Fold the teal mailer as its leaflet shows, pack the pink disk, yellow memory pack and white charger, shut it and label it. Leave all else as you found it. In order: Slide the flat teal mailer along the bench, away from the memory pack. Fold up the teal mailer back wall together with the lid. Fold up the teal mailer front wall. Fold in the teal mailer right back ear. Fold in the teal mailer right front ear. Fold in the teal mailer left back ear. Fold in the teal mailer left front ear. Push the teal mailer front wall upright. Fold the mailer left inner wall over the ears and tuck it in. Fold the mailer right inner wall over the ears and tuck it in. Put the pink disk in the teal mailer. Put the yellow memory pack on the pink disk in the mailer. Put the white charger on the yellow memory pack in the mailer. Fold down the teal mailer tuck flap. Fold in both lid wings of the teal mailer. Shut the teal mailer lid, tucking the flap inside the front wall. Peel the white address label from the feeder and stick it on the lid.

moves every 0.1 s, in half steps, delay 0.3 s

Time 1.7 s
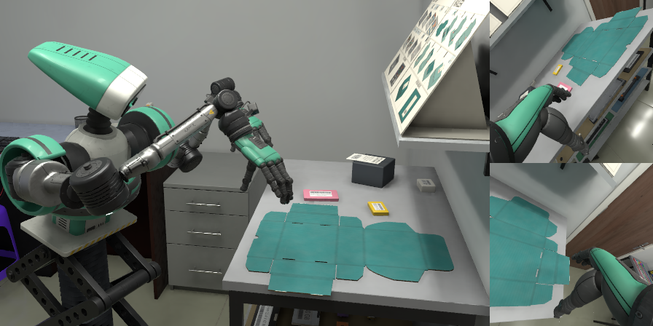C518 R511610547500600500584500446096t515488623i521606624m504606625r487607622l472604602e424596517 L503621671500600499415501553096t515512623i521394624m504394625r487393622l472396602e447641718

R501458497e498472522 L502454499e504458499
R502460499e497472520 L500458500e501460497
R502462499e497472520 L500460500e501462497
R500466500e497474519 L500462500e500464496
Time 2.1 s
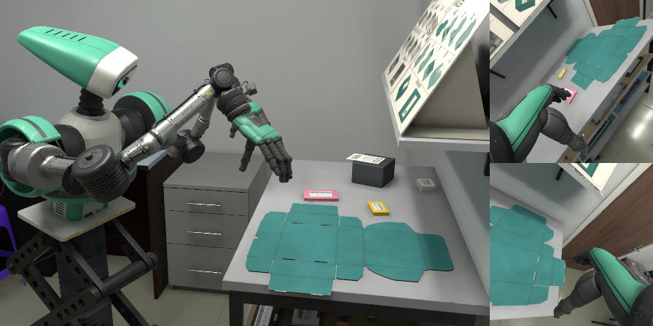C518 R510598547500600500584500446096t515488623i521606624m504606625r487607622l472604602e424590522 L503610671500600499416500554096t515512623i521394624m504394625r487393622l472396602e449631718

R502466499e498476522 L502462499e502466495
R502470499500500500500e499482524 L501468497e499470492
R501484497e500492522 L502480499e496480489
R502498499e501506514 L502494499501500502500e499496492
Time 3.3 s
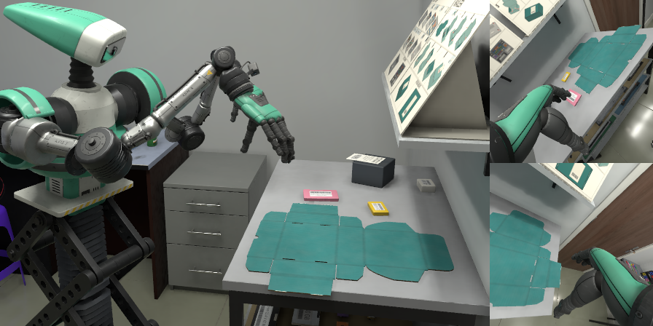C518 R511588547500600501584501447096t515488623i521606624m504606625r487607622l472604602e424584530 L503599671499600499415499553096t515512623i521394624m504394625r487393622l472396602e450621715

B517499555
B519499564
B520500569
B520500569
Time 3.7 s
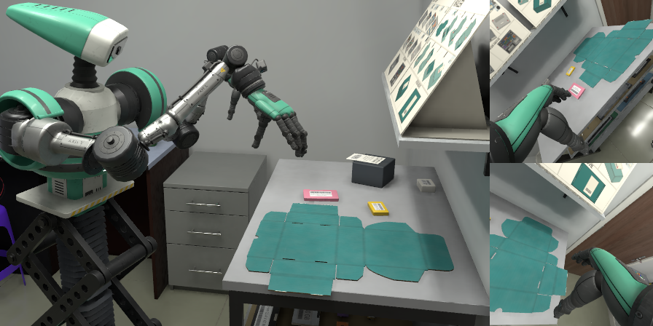C518 R523588560500600501590501457096t515488623i521606624m504606625r487607622l472604602e439584533 L500599682499600499410499543096t515512623i521394624m504394625r487393622l472396602e442621720

B519500565
B517500557
B514499546
B509499532
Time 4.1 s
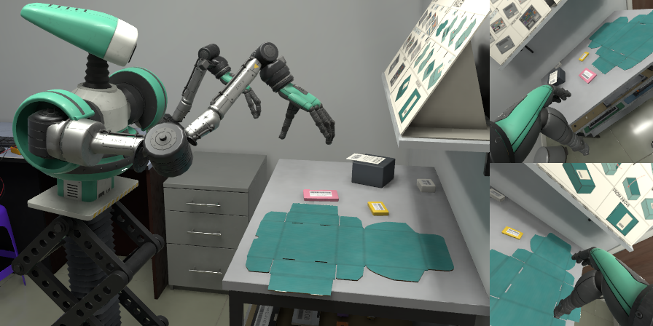C518 R539588582499600500597501474096t515488623i521606624m504606625r487607622l472604602e457584539 L494599698499600499403499526096t515512623i521394624m504394625r487393622l472396602e431621724

B504500516
hold
hold
hold
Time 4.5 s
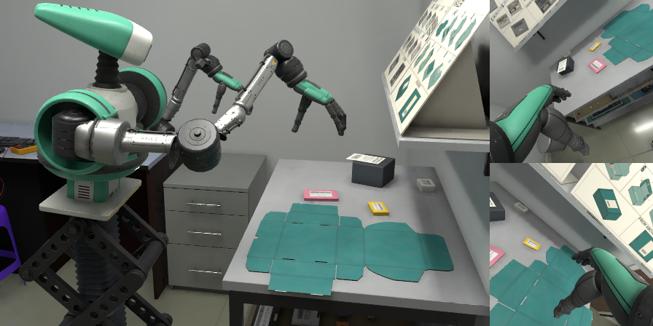C518 R547589599499600500599501486096t515488623i521606624m504606625r487607622l472604602e474584548 L488599709499600499401499514096t515512623i521394624m504394625r487393622l472396602e421621727

hold
hold
Lt509495502i500496498m500499500
Lt540471500i501488494m500489498r500496499l500499500
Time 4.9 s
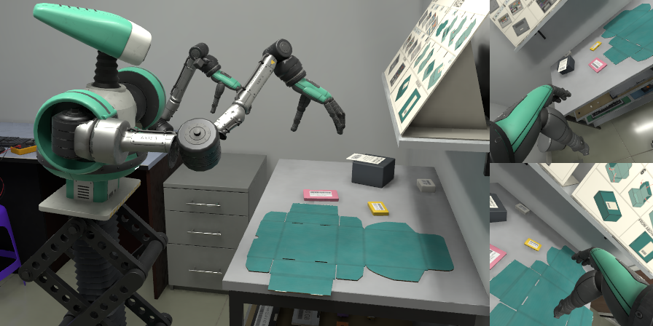C518 R546588599499600500599501486096t515488623i521606624m504606625r487607622l472604602e474584548 L488599709499600499401499514096t515512623i521394624m504394625r487393622l472396602e421621727

Lt559440485i504472483m500473493r498485494l497496497
Lt549415465i505464474m500465486r497476489l493489491
Lt508411452i505470476m500470483r496473484l489483485
Lt483438463i503486486r497482487l491486487
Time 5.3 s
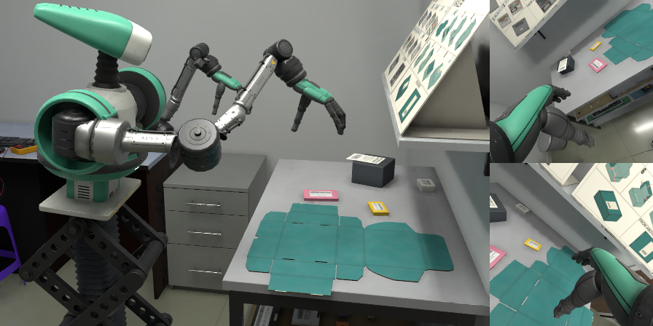C518 R546588599499600500599501486096t515488623i521606624m504606625r487607622l472604602e474584548 L488599709499600499401499514089t553488624i522385620m504382624r487388620l472396602e421621727

Lm501490491r498489491
Lt489491495i500499498r499493493l497496495
Lt494496499i500499499m500496496r499494493l498496496
Rt509505502i500504498m500501500 Lm500497497r500497496
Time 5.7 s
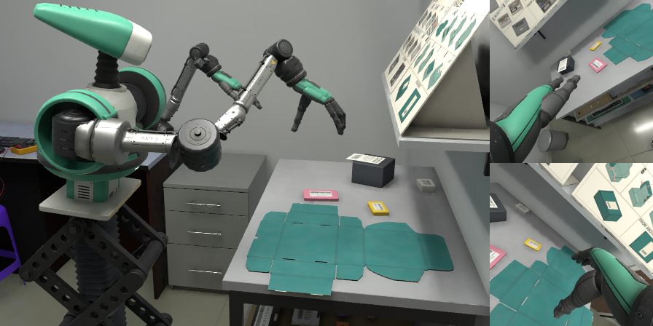C518 R547588599499600500599501486096t515488623i521606624m504606625r487607622l472604602e474584548 L488599709499600499401499514030t561400576i527357598m504352607r483361604l462382591e421621727

Rt540530500i501512494m500511498r500505499l500501499 Lr500498497l499496494
Rt559560485i504528483m500526493r498515494l497504497
Rt549585465i505536474m500535486r497524488l493512491
Rt508588452i505530476m500531483r496526484l489518485
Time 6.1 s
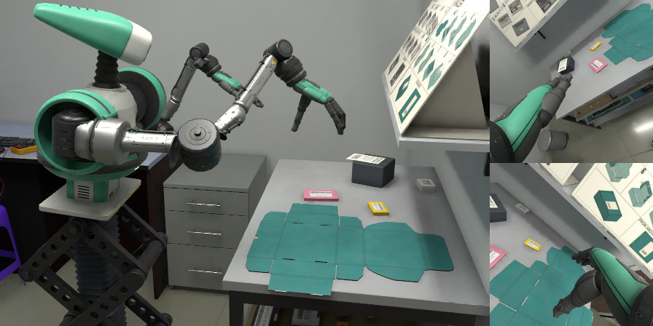C518 R546588599499600500599501486096t527494625i521607624m504609625r487608621l472604602e474584548 L488599709499600499401499514030t556396575i527356597m504347602r483356598l460380588e421621727

Rt483562463i503514486l491516485
Rt478532481m501512489r498510492l494510488 Lt500500499
Rt490510494i500501498r499509491l498503496
R499500498t494504499i500501499l499502497
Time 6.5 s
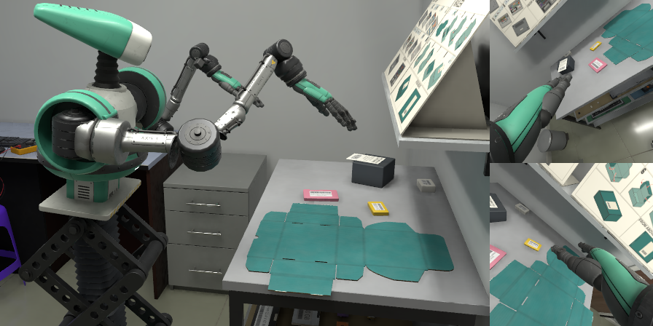C518 R546588599499600500599501486045t575584587i526642600m504645610r484634608l464617593e474584548 L488599709499600499401499514030t556396575i527356597m504347602r483355597l460379588e421621727

R491516471501494502500e494508462 L519514477499506503500e490482513
R478538433502488506500t497502499e480514411 L545532446500516506500e482452531
R472554406504484509500e468526392 L561542425502522510500e497436536
R471558398504482511500e459538402 L567544418500522511500e521434531
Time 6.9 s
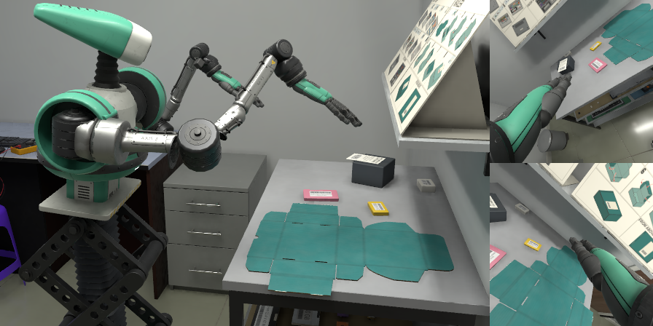C518 R546590597499600500599501488030t557603575i527644597m505653602r483645598l461621588e473585545 L489600708498600499401499515030t556396574i527356597m504347602r483355597l460379588e420619728

R469560400504482511500 L565546421497522510500e536432525
R470558407503482512500t501499500 L564548423497524510500e546416523
R471554410502482510500 L563546426499522509500e549390521
R471552410502484510500t500500501 L560544429499520509500
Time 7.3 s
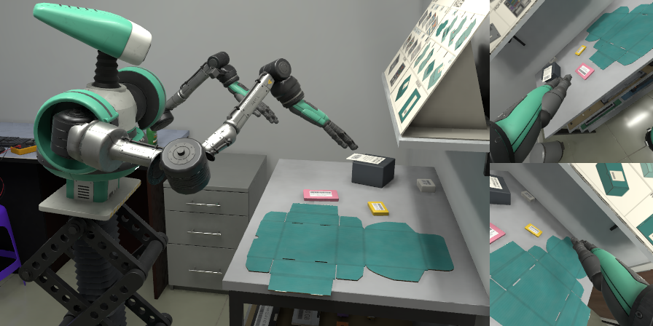C518 R539602577492600502600508501029t555604574i527644597m505653602r483645597l461621588e465593523 L503610691490599501405490531030t556396574i527356597m504347602r483355597l460379588e423604735

R470554408504484509500 L557544432499520509500e563332490
R472554406504484509500 L561546431499520509500e582340457
R472556406502482510500 L564550421497522510500e599382435
R472556406503482512500 L567546424497520508500
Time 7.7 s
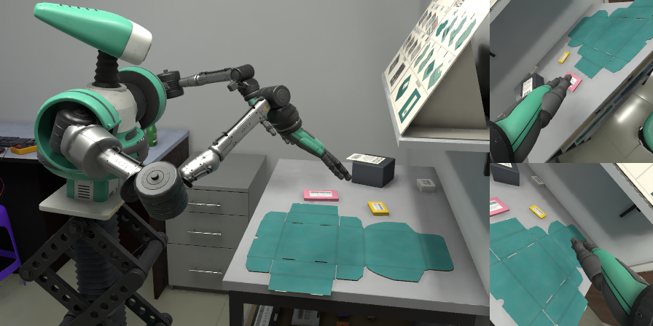C518 R532614558485599503598515514030t556604575i527643597m505653602r483645597l461621588e453600510 L516619677483598504412483545030t556396574i527356597m504347602r483355597l460379588e436572737

R472556406503482512500 L567546424497520508500
R470556407504484509500 L567546424498520507500
R470556408504484509500 L565548425498520507500
R473556410502484510500 L562548428498520507500
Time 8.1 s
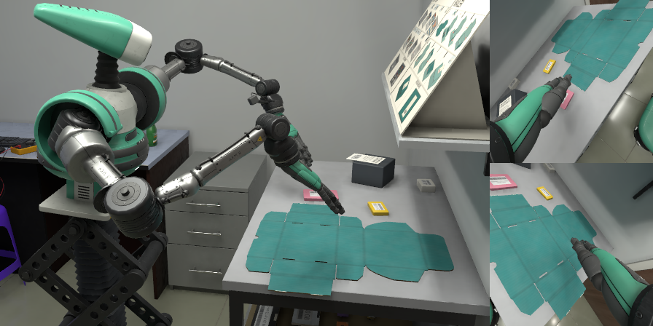C518 R526626537477597502594522527030t555604575i527643597m505653602r483645597l461621588e441603500 L530629661476597507422477559030t556396574i527356597m504347602r483355597l460379588e458554721

R486556426501486508500 L556550441498516507500
R504558451501490504500 L549552459499510503500
R520556475501496502500 L542552477
R530556488 L537552490e528534461
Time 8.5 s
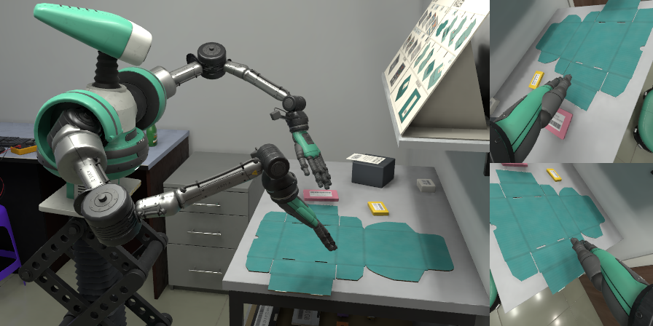C518 R520638518470595502588527539030t555604575i527643597m505653602r483645597l461621588e434605496 L543639646471595511433472569030t556396574i527356597m504347602r483355597l460379588e476559703

R528542495 L525542497e521518466
R514520499 L513520499e510504481
hold
hold
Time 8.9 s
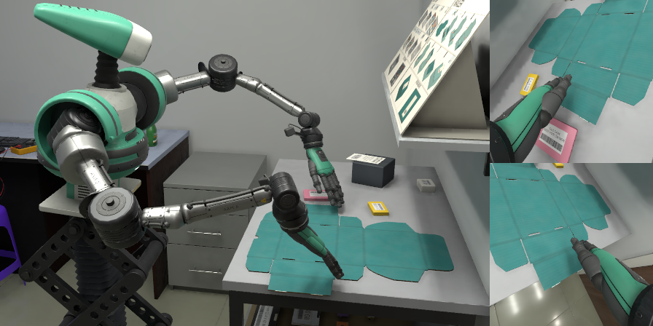C518 R526650514469595502587528540030t555604575i527643597m505653602r483645597l461621588e438607500 L551650643471595511435472570030t556396574i527356597m504347602r483355597l460379588e483566694

hold
hold
L476466505
L451432513l500501500
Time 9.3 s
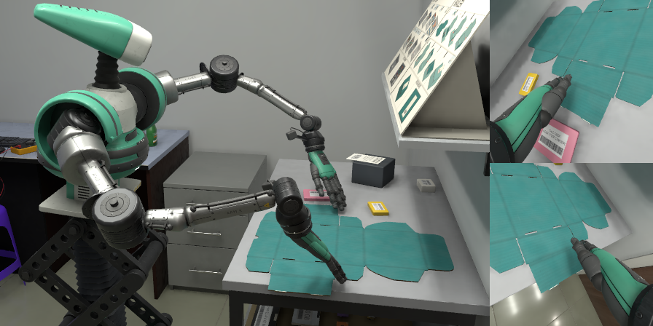C518 R526650514470595501587527540030t555604575i527643597m505653602r483645597l461621588e438608500 L551650643472595511434473570030t556396574i527356597m504347602r483355597l460379588e483566693

L432428524500500500500
L421448535
L414464544l499496495
L409474549
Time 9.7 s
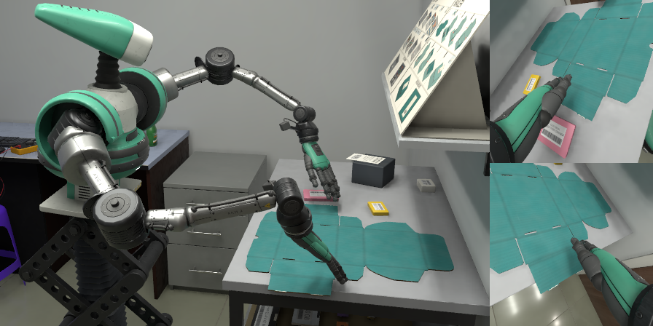C518 R526650514469595501587527540030t555604575i527643597m505653602r483645597l461621588e438608500 L543640645472595511434473570030t556396574i527356597m504347602r483355597l461381590e476557702

L408478549
L407478547
L407478547e412514571
L409480549e410534567
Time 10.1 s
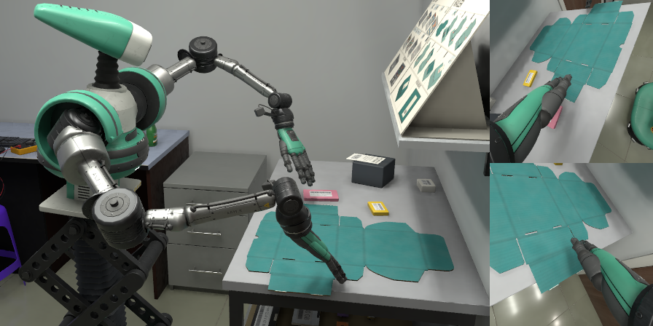C518 R526650514469595502587527540030t555604575i527643597m505653602r483645597l461621588e438608500 L524634655472595510434473570030t556396574i527356597m504347602r483355597l460379588e461553717

L422482542501502502500
L436486534
L445486530
L462490519503500501500
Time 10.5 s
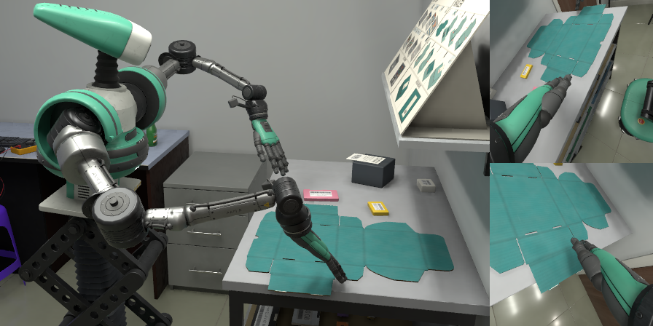C518 R526650514470595501587527540030t555604575i527643597m505653602r483645597l461621588e438608500 L505630665472595510434473570030t556396574i527356597m504347602r483355597l460379588e442560732

hold
L495500504
hold
Ll500501500
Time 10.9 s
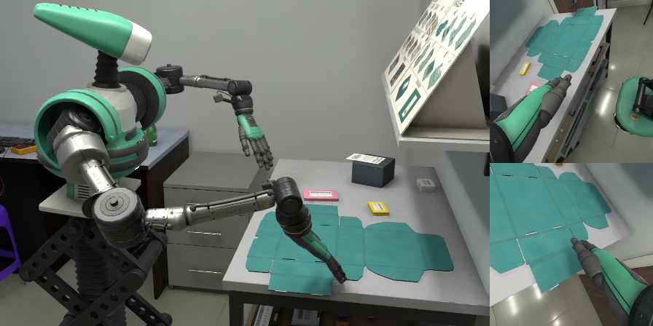C518 R526650514470595501587527540030t555604575i527643597m505653602r483645597l461621588e438608500 L497628669472595510434473570030t556396574i527356597m504347602r483355597l460379588e434578738

hold
hold
Ll499496495
L498498501
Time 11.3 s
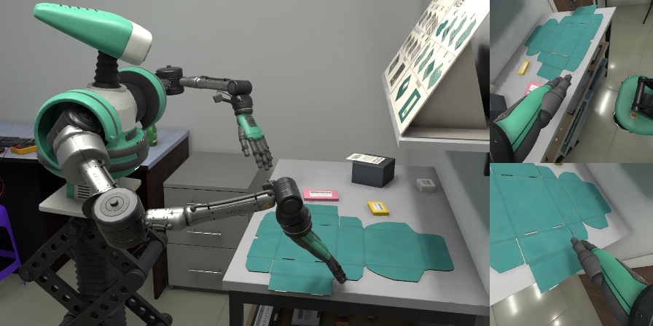C518 R526650514470595501587527540030t555604575i527643597m505653602r483645597l461621588e438608500 L497628669471595511435472570030t556396574i527356597m504347602r483355597l461380589e434578738

hold
hold
hold
L501500502l500498497
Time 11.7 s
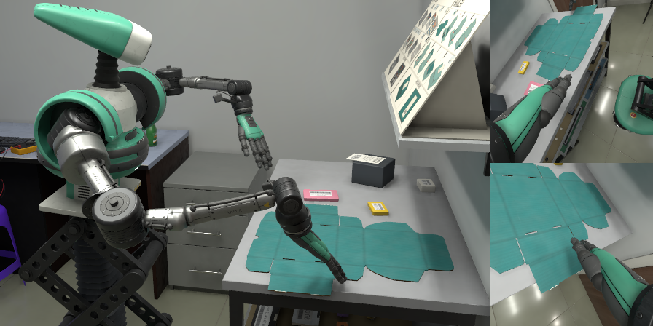C518 R526650514470595501587527540030t555604575i527643597m505653602r483645597l461621588e438608500 L497628669471595511435472570030t556396574i527356597m504347602r483355597l460380589e433579738

L507500506499498498500
L518498514497494497500
L528498523497490497500e497538499
L535502529497488497500e502556495
L541504527494488496500e505562491
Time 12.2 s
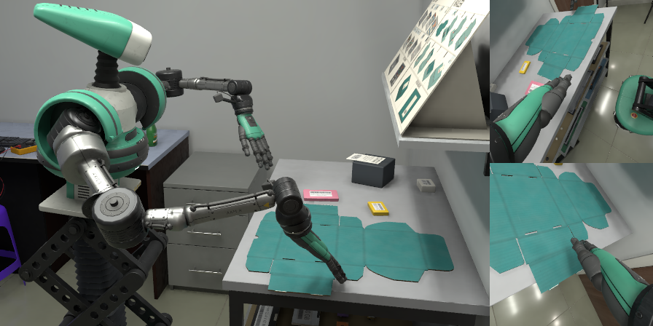C518 R526650514470595501587527540030t555604575i527643597m505653602r483645597l461621588e438608500 L499628671472595509433474569030t556396574i527356597m504347602r483355597l461380588e433582738

L545508521494488496500e515568483
L549512511493490498500e530578473
L552512497494494500500e544576463
L555514481496498501500e555570455
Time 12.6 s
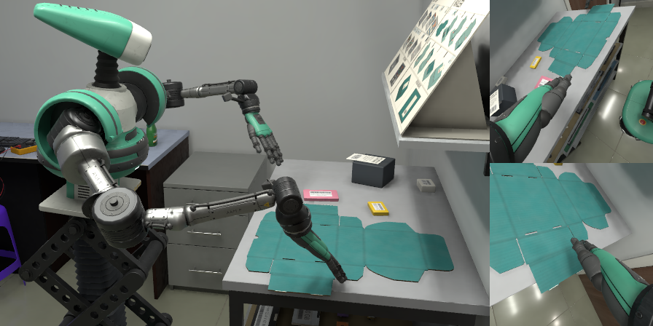C518 R526650514470595501587527540030t555604575i527643597m505653602r483645597l461621588e438608500 L507630676473596503426478564030t556396574i527356597m504347602r483355597l461380588e434595736

L554510464499502503500e565560447
L550504448501506502500e571548440
L546496437503508501500e573534435
L542490432504510500500e571520434
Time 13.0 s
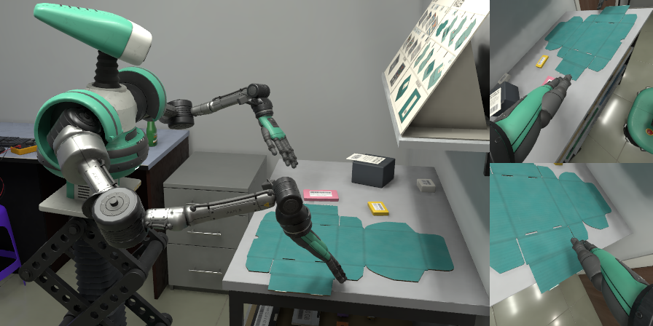C518 R526650514470595501587527540030t555604575i527643597m505653602r483645597l461621588e438608500 L518633672471596499425478563030t556396574i527356597m504347602r483355597l461380588e446610726

L536484434506512500500e566508438
L528482440508512499500e556500446
L519482450507510497500e543494455
L513484463506506498500e530494467
